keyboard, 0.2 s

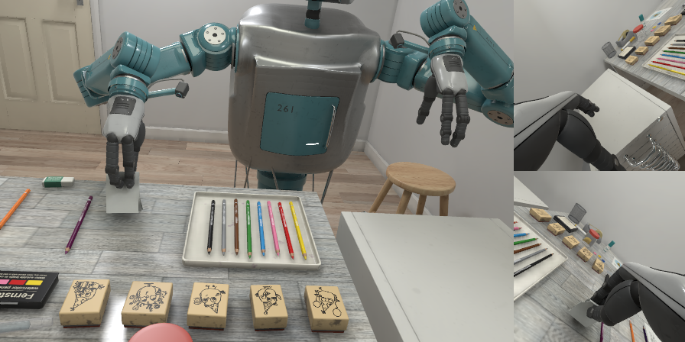R -191 305 578, 0 99 -14, -1 -14 -99, 3, tips 14 32 125, 20 48 125, 4 51 126. L 362 213 714, 0 100 0, -5 0 100, 96, tips 15 12 123, 21 -106 124, 4 -106 125. Camera 380, 4 42 91, 100 -9 0

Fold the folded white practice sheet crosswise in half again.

R> d5 f1 s8 k8 q1 x3
